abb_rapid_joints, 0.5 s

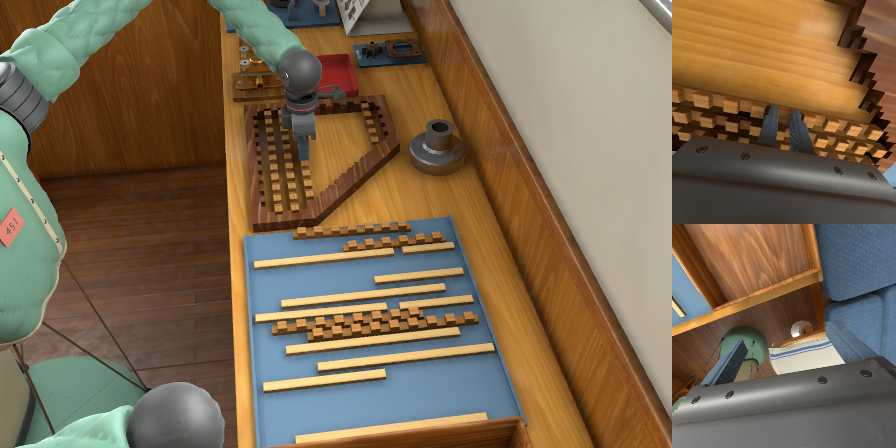R joints 7 106 7 111 110 -97 22, 568 -609 1074, 0 0 -100, 0 -100 0, 110. L joints 114 60 -116 119 98 -80 62, 663 308 873, 0 0 -100, 11 -99 0, 16. Torso joints 509. Base. Camera 706 -942 1871, 2 71 -70, 100 -2 0
T_ROB_R: MoveAbsJ [6.6,105.6,7.4,110.9,109.5,-97.0,22.2], vmax, fine, tool0;
T_ROB_R: g_MoveTo 110.0;
T_ROB_L: MoveAbsJ [114.1,60.3,-115.9,119.3,97.8,-80.0,62.0], vmax, fine, tool0;
T_ROB_L: g_MoveTo 16.1;
Set_torso [509.1];
Set_base [0.0,0.0,0.0];

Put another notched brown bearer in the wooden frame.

T_ROB_L: MoveAbsJ [113.6,60.4,-116.0,119.3,97.4,-79.6,62.0], vmax, fine, tool0;
T_ROB_L: g_MoveTo 31.1;
